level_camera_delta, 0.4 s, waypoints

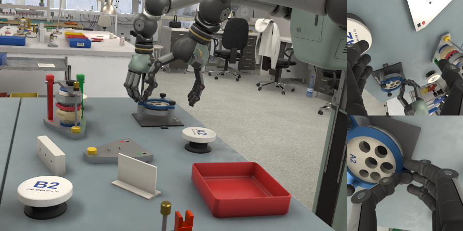R -85 298 1250, 0 100 0, -79 0 -61, 16, tips 0 -15 143, 23 9 143, 0 18 147, -23 9 143. L 10 207 997, -38 91 18, -92 -36 -13, 109, tips 0 64 145, 23 -63 146, 0 -63 146, -23 -63 146. Base. Camera 1241, 2 27 96, 100 -8 0

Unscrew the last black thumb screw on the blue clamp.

R500499499499394500485t500514495i500497500m500485495r500497500 L500500500500500500499t500501500i500500500m500500500r500500500 B500500500
